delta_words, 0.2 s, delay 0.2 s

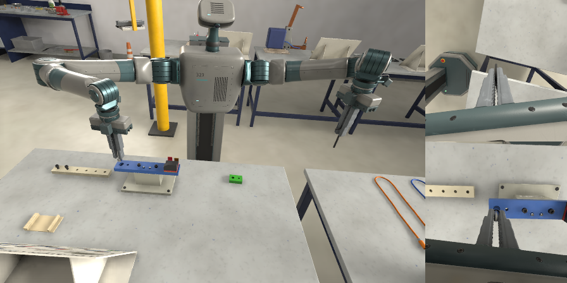R -325 579 674, 0 100 0, 99 0 -16, 11. L 508 445 708, 0 100 0, 34 0 -94, 5. Base. Camera 724, 4 59 81, 100 -6 0

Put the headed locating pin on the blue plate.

R right 1 down 18 away 1 tipaway 0 close 11 L right 0 tipaway 0 close 5 B500500500
